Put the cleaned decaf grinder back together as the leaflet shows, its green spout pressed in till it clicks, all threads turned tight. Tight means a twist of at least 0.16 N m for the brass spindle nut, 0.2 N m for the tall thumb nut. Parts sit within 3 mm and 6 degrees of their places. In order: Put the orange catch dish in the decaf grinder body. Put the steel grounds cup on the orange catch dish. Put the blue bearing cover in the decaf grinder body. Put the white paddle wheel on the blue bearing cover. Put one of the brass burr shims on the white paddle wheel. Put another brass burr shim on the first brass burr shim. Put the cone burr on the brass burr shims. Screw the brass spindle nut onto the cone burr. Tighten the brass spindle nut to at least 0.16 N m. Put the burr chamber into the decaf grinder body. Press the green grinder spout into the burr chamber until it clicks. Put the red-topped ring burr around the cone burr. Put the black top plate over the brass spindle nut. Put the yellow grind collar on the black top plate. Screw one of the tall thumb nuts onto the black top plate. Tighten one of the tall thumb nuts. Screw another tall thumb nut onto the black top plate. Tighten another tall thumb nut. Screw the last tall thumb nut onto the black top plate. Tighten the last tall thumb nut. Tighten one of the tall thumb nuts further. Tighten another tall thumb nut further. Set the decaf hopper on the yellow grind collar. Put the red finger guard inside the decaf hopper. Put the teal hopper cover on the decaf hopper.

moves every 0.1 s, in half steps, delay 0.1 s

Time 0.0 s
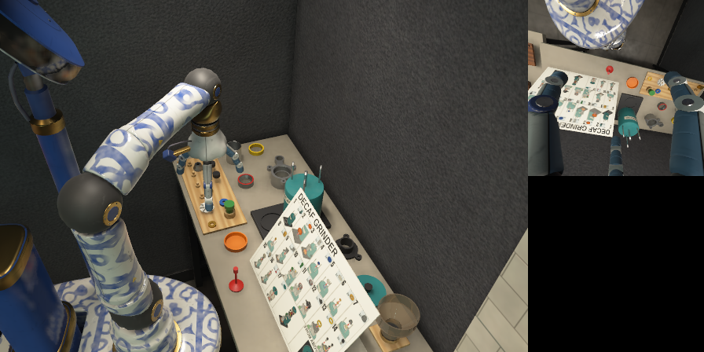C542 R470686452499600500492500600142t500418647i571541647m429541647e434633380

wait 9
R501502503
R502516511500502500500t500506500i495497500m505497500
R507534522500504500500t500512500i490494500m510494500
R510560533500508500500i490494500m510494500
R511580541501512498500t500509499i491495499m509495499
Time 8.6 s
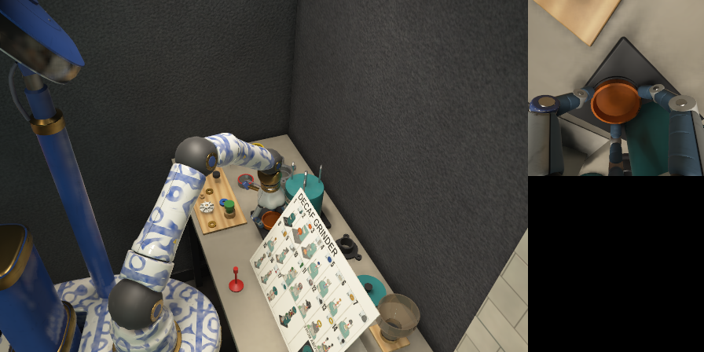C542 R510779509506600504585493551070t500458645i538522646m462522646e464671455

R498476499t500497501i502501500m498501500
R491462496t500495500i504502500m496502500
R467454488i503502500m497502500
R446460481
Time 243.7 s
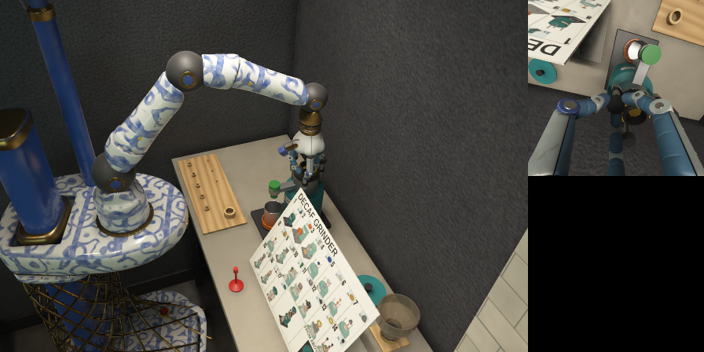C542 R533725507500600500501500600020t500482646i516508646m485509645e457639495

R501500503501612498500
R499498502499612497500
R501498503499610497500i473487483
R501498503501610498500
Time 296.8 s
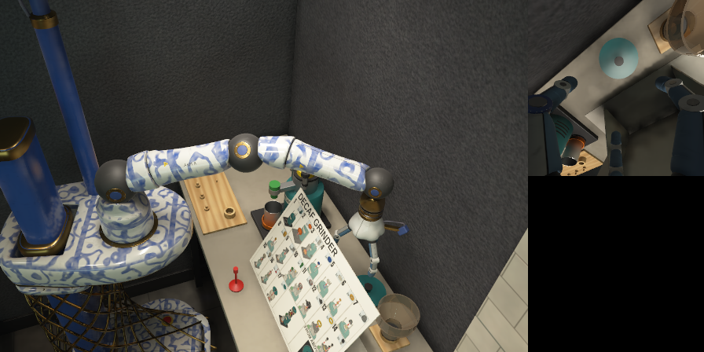C542 R571749450500600500430500429121t500431647i560535646m441534647e493683472

B523442500
B522444500
B520449500
R499498502 B518457500
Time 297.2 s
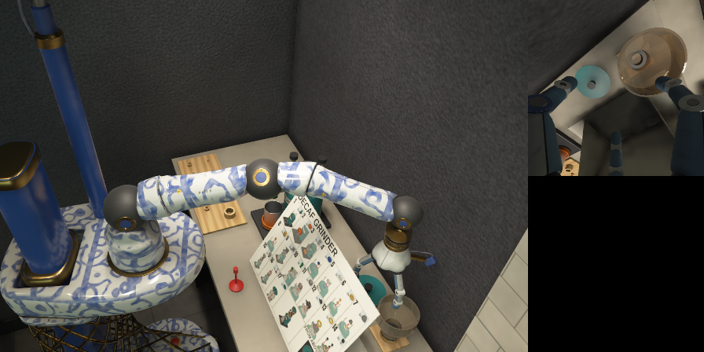C542 R582749427499600500430500429121t500431647i560535646m441534647e504683448

B513468500
B508482500
hold
hold
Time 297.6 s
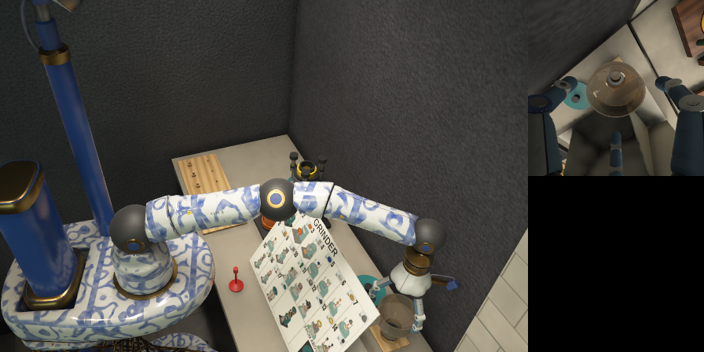C542 R589749413499600501430500429121t500431647i560535646m441534647e511683434

hold
hold
hold
hold
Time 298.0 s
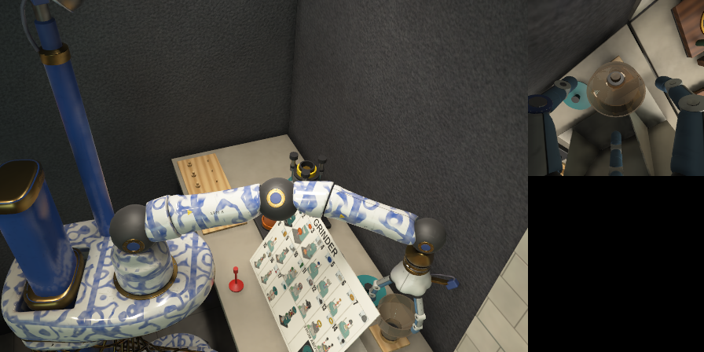C542 R589749413499600500430500429121t500431647i560535646m441534647e511683435

R500510500
R503524499
R503532499
R500534500
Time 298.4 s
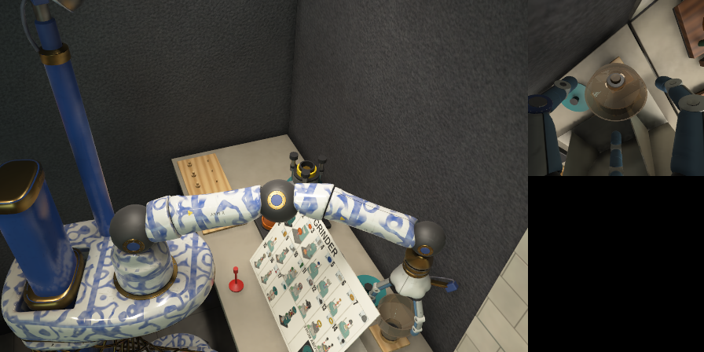C542 R589752413499600500430500429121t500431647i560535646m441534647e511684435

R500534500
R500530500
R500518500
hold
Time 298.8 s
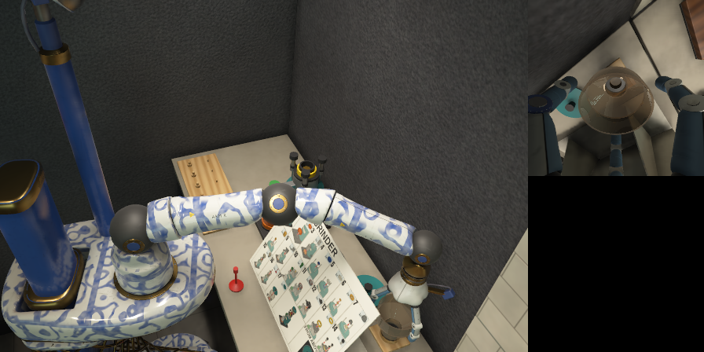C542 R589759413499600500430500429121t500431647i560535646m441534647e512687435

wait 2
Rt500506500i495497500m503498500
hold
Rm503498500
Ri495497500m503498500
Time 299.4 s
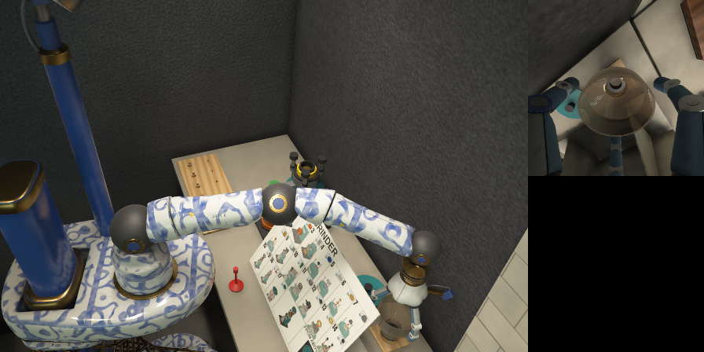C542 R589759413499600500430500429114t500436647i557533646m443533647e512688435

Ri495497500m503498500
Rt500501500i495497500m504498500
Rt500502500i495497500m504498500
Rt500503500i495497501m504498500
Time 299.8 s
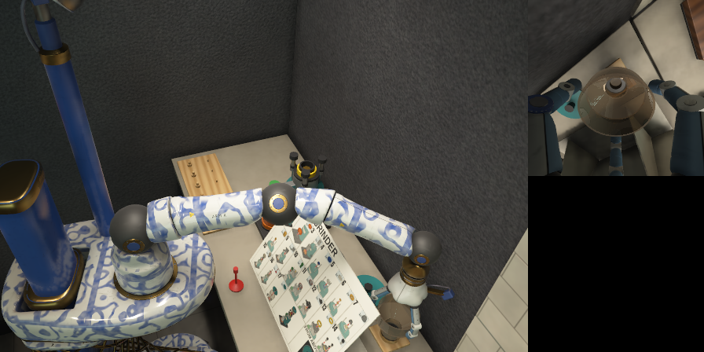C542 R589759413499600500430500429107t500437647i552530646m446531647e512688435

Rt500503500i495497501m504498500
Rt500503500i499500500m504498500
Rt500504500m499500500
Rt500503500i495497500m505497500
Rt500507500i488493499m511494500
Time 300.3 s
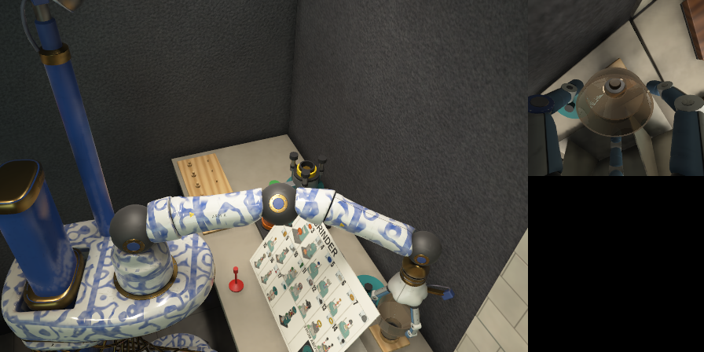C542 R589759413499600500430500429101t500441647i549529647m449530647e512688435

Rt500510500i483490499m517490499
R500488500t500511500
R500468500i485492499
R493446510m515493500
R484432532
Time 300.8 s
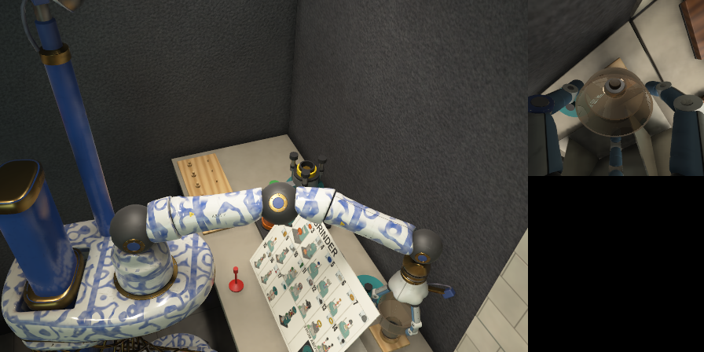C542 R589756413499600500430500429098t500441647i547527647m450528647e512686435

R471426555
R464424570500498500500
R461426577
R459430581499498502500
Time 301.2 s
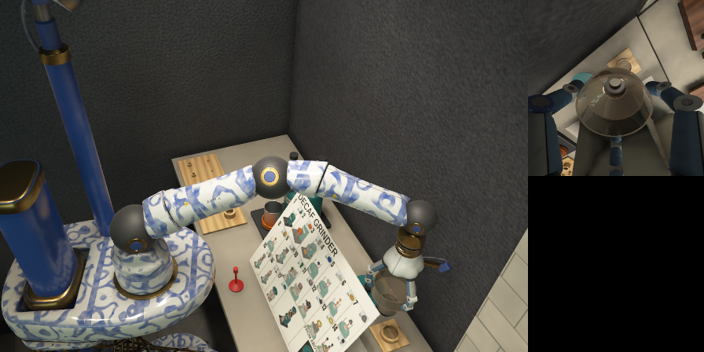C542 R584742423500600501430501429098t500441647i547527647m450529647e506673445

R458434582499498502500e455452561
R457436584499496502500
R457438587
R457438587500498500500
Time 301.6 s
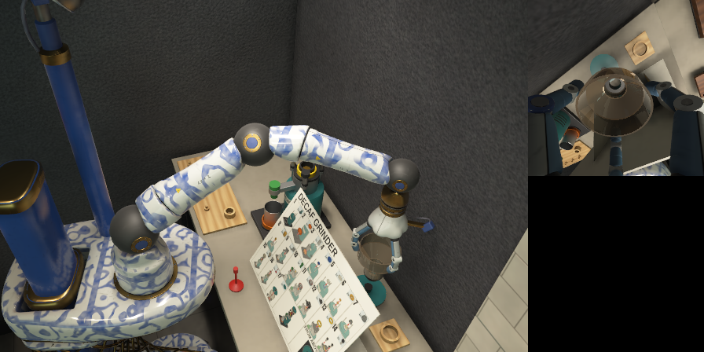C542 R575728440500600500432500427098t500441647i547527647m450529647e496661458

R456440588
R454442587502496501500
R456444588
R456446588
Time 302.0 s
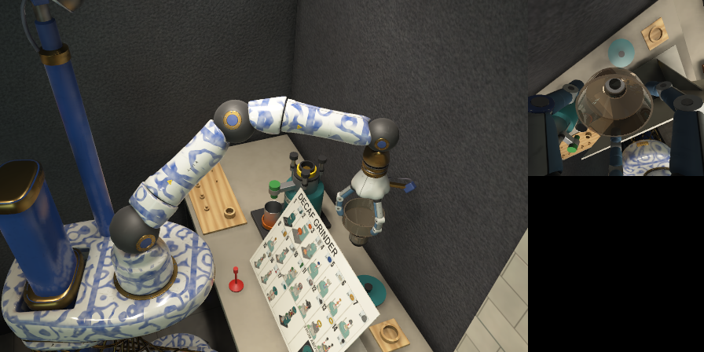C542 R566715459500600500433500426098t500441647i547527647m450529647e485653467

R455448590500498500500
R455450590500496500500e460488531
R454450592
R455454595499498502500
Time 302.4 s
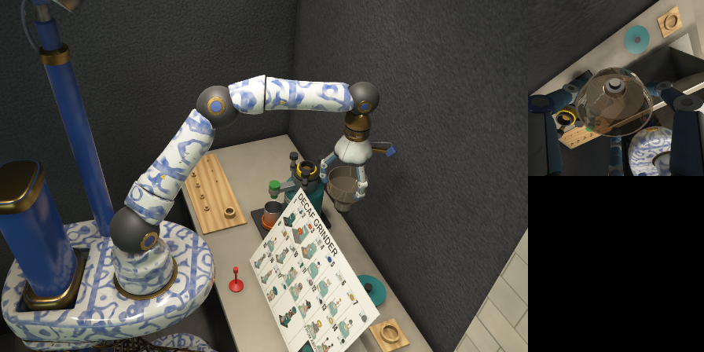C542 R556704478500600500434500424098t500441647i547527647m450529647e475648473

R453456593500498500500
R453460593502496501500
R452466595
R452476598
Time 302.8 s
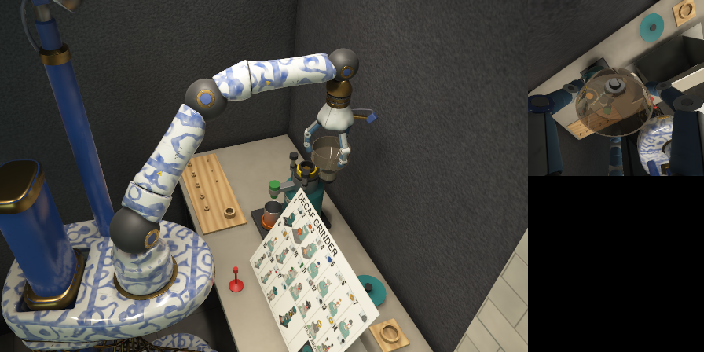C542 R546695498500600500436500423098t500441647i547527647m450529647e469647478

R454492592500498500500
R460514575
R474534547
R490546522
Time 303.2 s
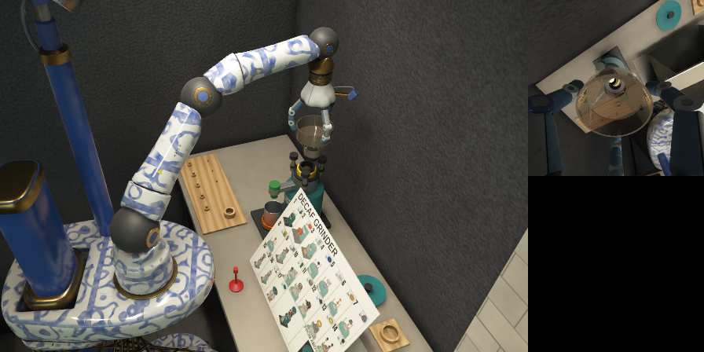C542 R537693516500600499437499422098t500441647i547527647m450529647e465650483

R498538506
R500520500
hold
hold
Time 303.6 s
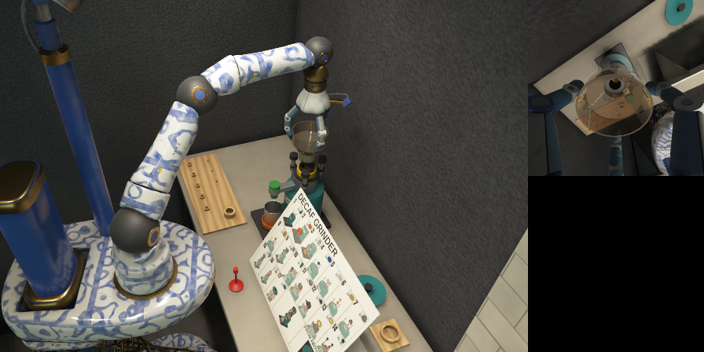C542 R535701519500600500437499422098t500441647i547527647m450529647e463650485

hold
R499500497t500509500i488493500m513494500
R498504496t500508500i489494500m511495500
R498508496t500506500i491495500m510496500
R499510497i491496500m509496500
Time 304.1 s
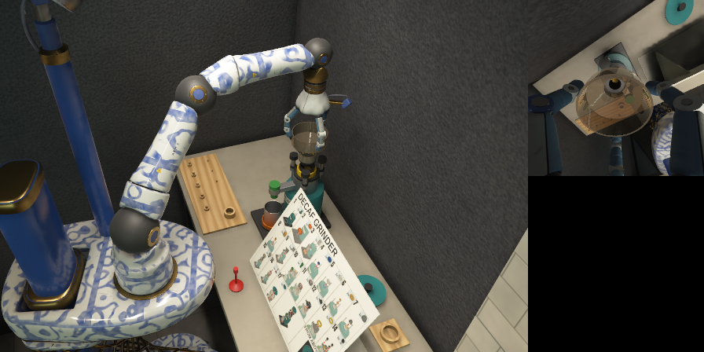C542 R535701519500600500437500422098t500441647i548527647m450529647e462650485

R501510498t500505500m508496500
R500510500i492496500
R498512499m507496500
R498512499t500505500
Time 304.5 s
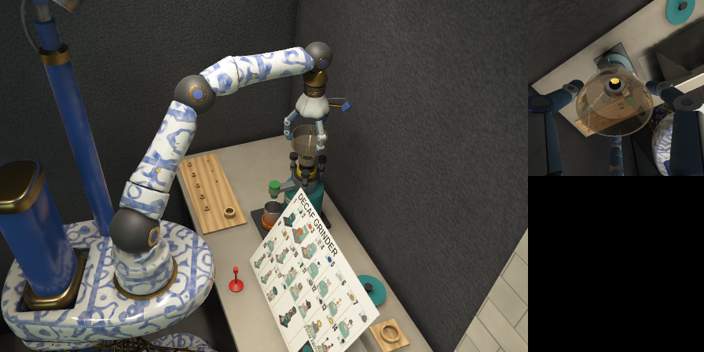C542 R535704519500600500437500422098t500441647i548527647m450529647e462650486

R500510500
R500510500i492497500
R500508500t500505500e496504507
R498506499e496504507
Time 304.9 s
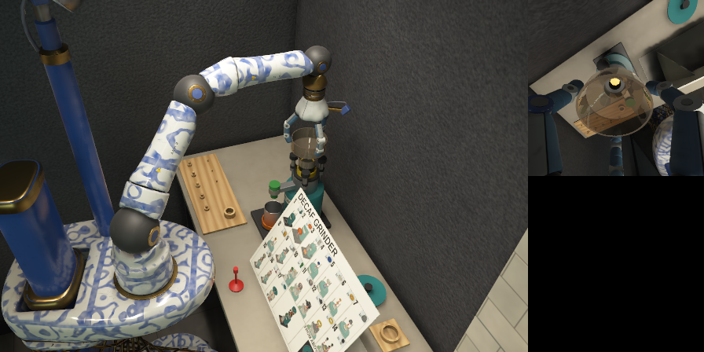C542 R535706519500600500437500422099t500441647i548527647m450529647e461650486

hold
hold
hold
R500500500500496500500t500503500i496498500m504498500
R500500500500492500500t500501500i499500500m501500500
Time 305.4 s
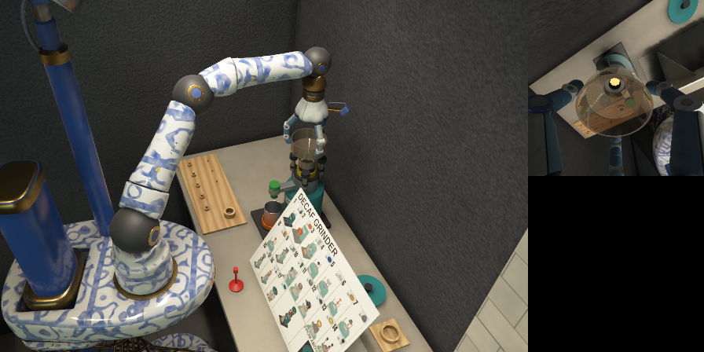C542 R535707519500600500437500422099t500441647i548527647m450529647e461651487

R500498500t500499500i501500500m499500500
R500496500t500498500i501501500m499501500
R500494500t500498500i502501500m498501500
R501492498t500497500i502502500m498501500
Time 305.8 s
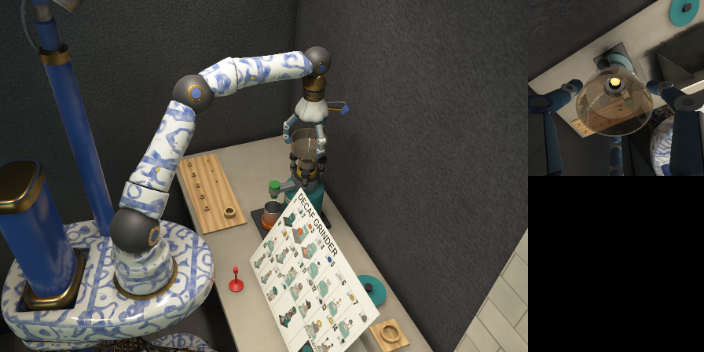C542 R535707519500600500440500420102t500439647i549528647m449529647e461650487

R501484498t500495500i506504500m495503500
R498476499t500496500i506504500
R498466499t500498500m497502500
R500464500
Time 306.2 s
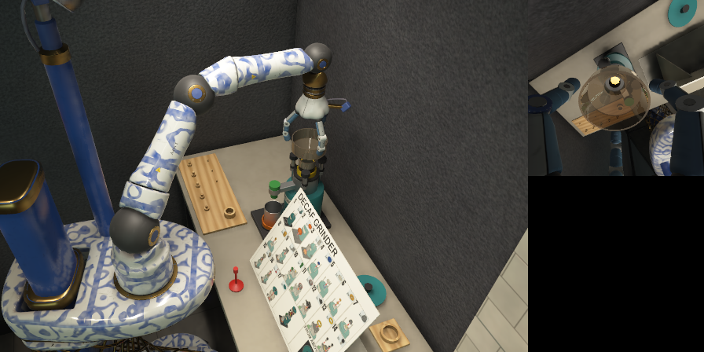C542 R535704519500600500440500420109t500435647i553530647m446531647e461650486

R500476500
R500492500
R500498500
hold
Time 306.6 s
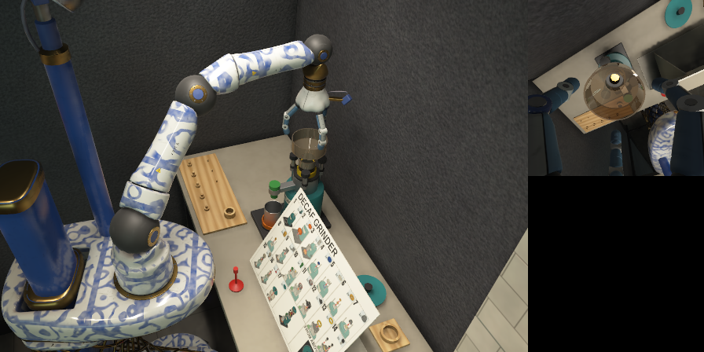C542 R535698519500600500440500420114t500435647i556532647m444532647e462650485

R499498497t500506500i499499500m502499500
R492484483t500512500i494496500m507496500
R485470461t500514500i491495500m510494500
R473472432t500509500i490495500m510494500
R463488411i490495500m510494500
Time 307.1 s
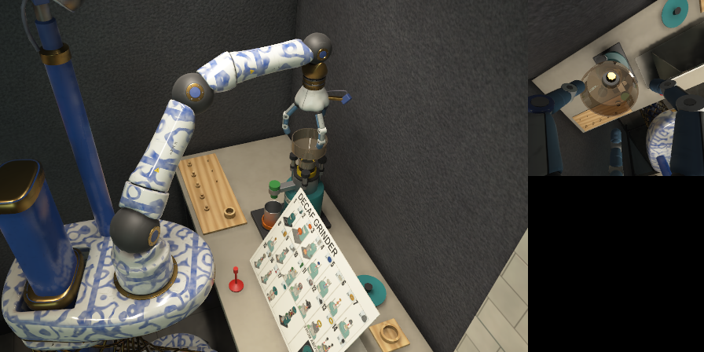C542 R533695515500600500440500420099t500445647i552529647m449529647e460646483

R458504400t500502500i490494500m510494500
R458516396t500503500i490494500m510494500e439448450
R457526398t500506500i490494500m510494500
R458532400t500509500i490494500m511494500
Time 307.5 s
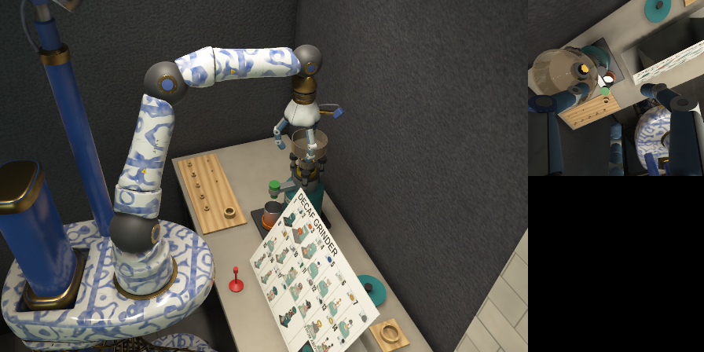C542 R525696495500600501440501420078t500449647i540523647m461522647e447634473

R461540403t500512500i489494500m511494500
R462546405t500512500i489494500m511494500
R463554411t500512500i489493500m510494500
R463558414t500512500i495497500m505497500
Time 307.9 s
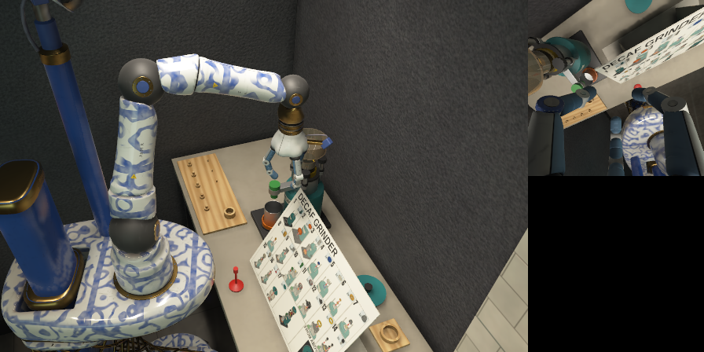C542 R517704475500600501440500420052t500462647i528516647m473516647e439626459

R466566418t500512500i495497500m504498500
R468572421t500503499i495497498m505497498
R471580431t500502500i497499500m502499500
R474586437499500502500t500502499i498499499m502499499
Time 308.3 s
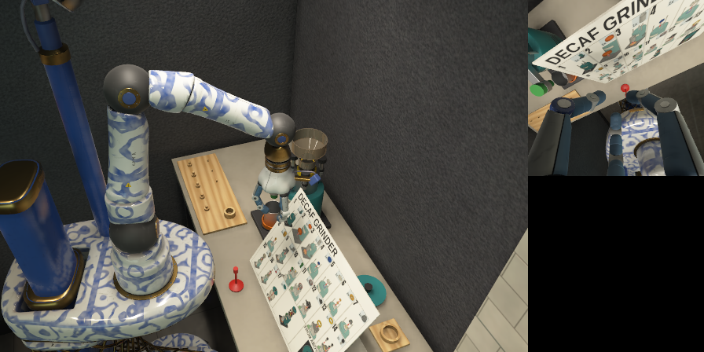C542 R510718457500600500440500420033t500475647i521512647m479512647e437622445

R479592445t500506499i495497498m505497498
R482598455t500503500i501500500m499500500
R487602465t500501500i497498499m503498499
R490604475t500499501i503502501m497502501
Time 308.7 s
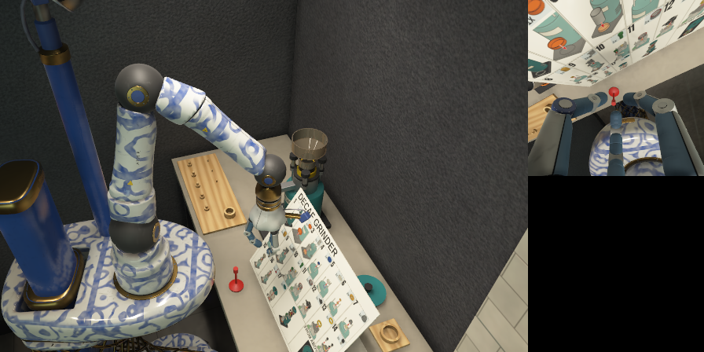C542 R505738446499600500439500420025t500478646i517510645m483510645e443624451

R494592484i502501501
R497572491
R498540496
hold
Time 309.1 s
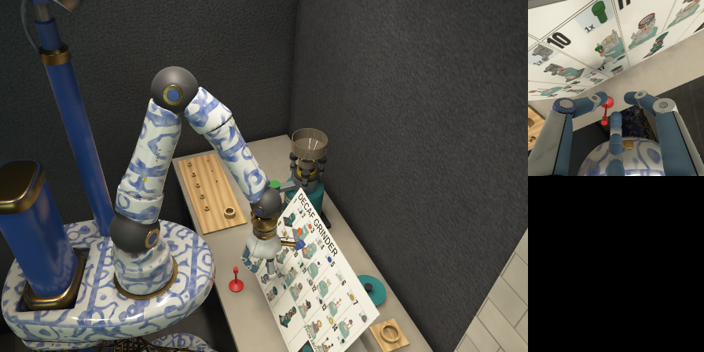C542 R503757442499600500439499421029t500477647i520511646m481511646e457630460

hold
R500498500
hold
B494503500
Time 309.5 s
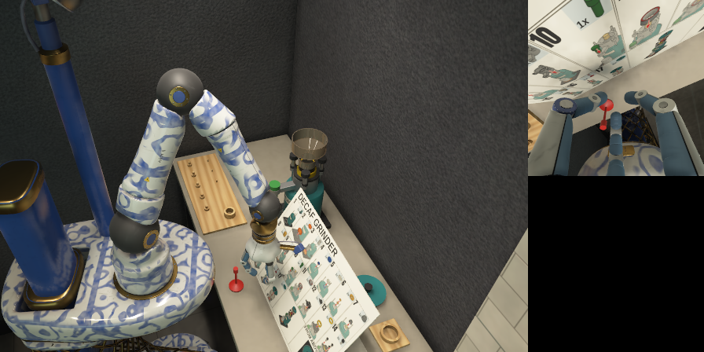C542 R503759442500600500439500421029t500477647i520511647m480511646e459631460

B484509500
B474514500
B468517500
B467518500
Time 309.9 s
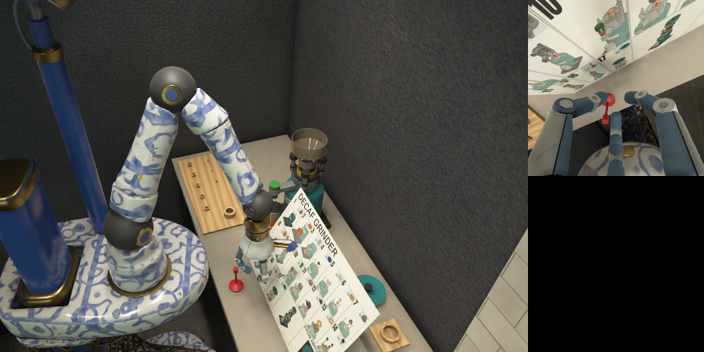C542 R497759445500600500439500421029t500477647i520511647m480511646e453631462

B471516500
B479511500
B490505500
hold
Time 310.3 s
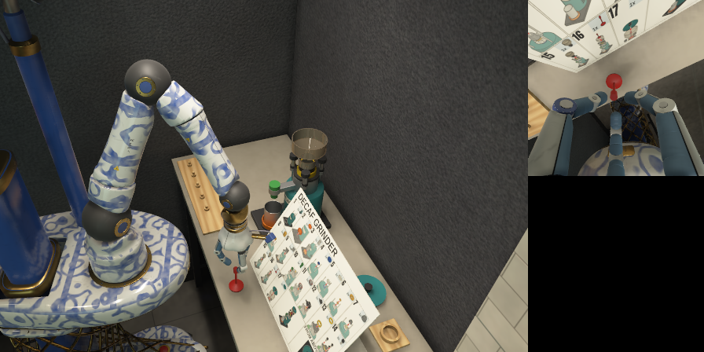C542 R484759450500600500439500421030t500477647i520511647m480511646e440631468

hold
hold
hold
hold
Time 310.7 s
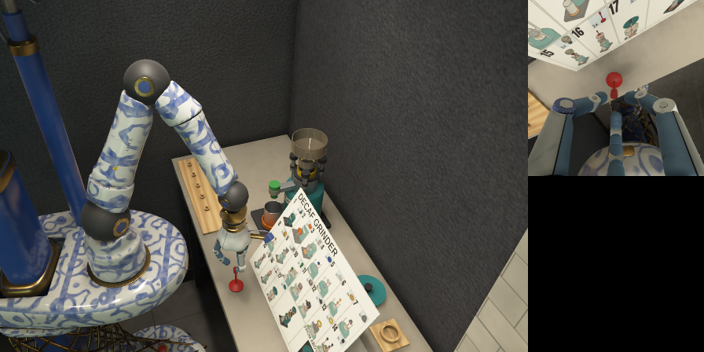C542 R484759450500600500439500421030t500477647i520511647m480511646e440631468

hold
R498512503
R498524506
R499530504
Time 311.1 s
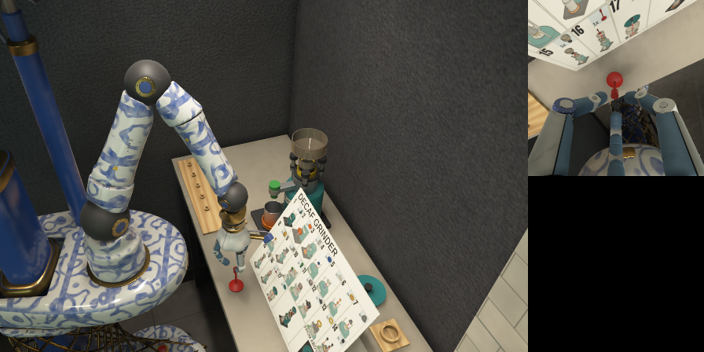C542 R484761451500600500439500421030t500477647i520511647m480511646e440631468

R500530500
R498530499
R498526499
R498514499
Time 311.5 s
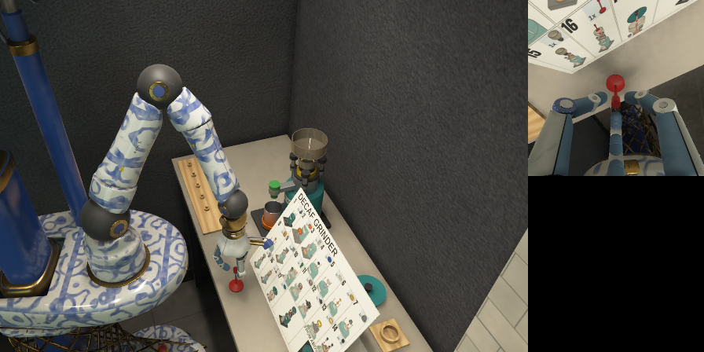C542 R484767451500600500439500421030t500477647i520511647m480511646e446635470

hold
hold
hold
Rt500503500i498499500m501499501
R500500500t500505500i496498500m503498501
